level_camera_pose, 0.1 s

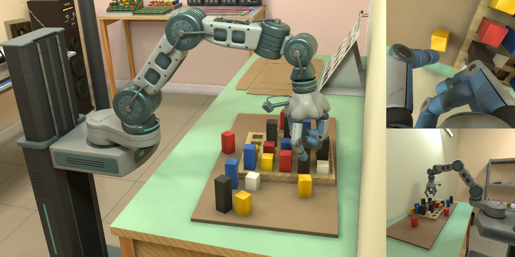R 267 555 1026, 11 99 -9, 66 0 75, 55, tips 0 -37 157, -16 0 128, 0 37 157, 22 0 96. Base. Camera 1536, -3 42 91, 100 7 0
R567639506511599491566500575055t500500500i500500500m500500500r500500500 B500500500

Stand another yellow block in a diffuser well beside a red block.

R563644501509599490575500566055i497500497r501500502
